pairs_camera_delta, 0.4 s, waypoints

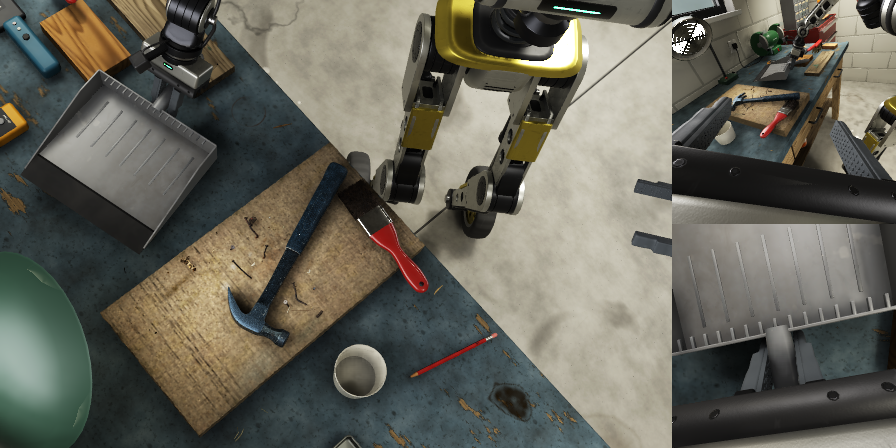R -296 -199 1396, -34 64 69, -84 -54 9, 22. L 442 -16 1166, -95 -24 18, 29 -64 71, 110. Camera 1330, 14 -35 -93

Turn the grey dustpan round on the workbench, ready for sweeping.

R: position x=-53 y=-34 z=+6 rotation rx=+3.6 ry=-10.6 rz=-25.9 grip=-21 | L: position x=+0 y=+0 z=+0
